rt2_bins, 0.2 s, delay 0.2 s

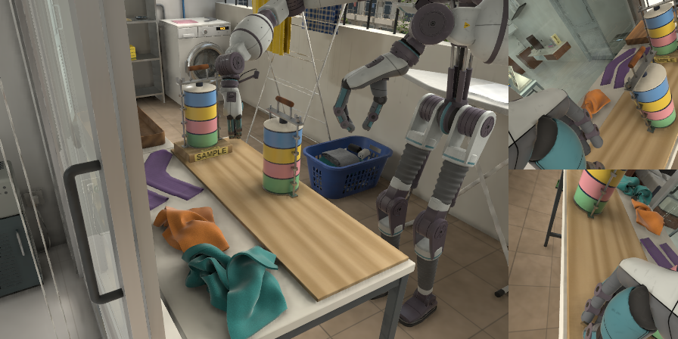R 675 -374 45, -11 -18 -98, 51 83 -21, 0, tips 22 48 153, 34 67 155, 9 67 154. L 672 243 286, 0 0 -100, -86 50 0, 19, tips 22 -39 153, 34 -78 154, 9 -78 154. Base. Camera 1352 904 621, -46 -77 -45, -86 51 1

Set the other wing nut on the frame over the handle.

0 114 145 157 128 127 112 255 128 129 128 128 128 128 128 127 128 128 128 128 128 128 128 253 129 116 124 127 133 127 128 133 126 128 128 128
